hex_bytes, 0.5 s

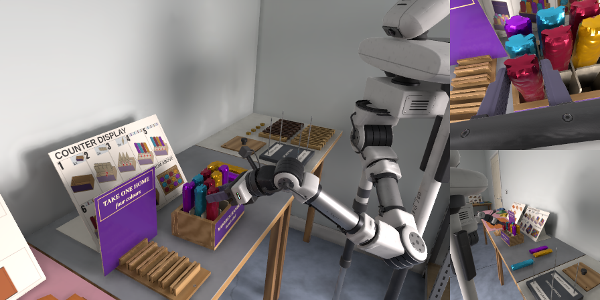R -11 469 762, -77 50 39, 45 0 89, 39. Base. Camera 633, 1 40 91, 100 -3 0

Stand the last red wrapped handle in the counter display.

7DF7FC81E800800800AE3800800800
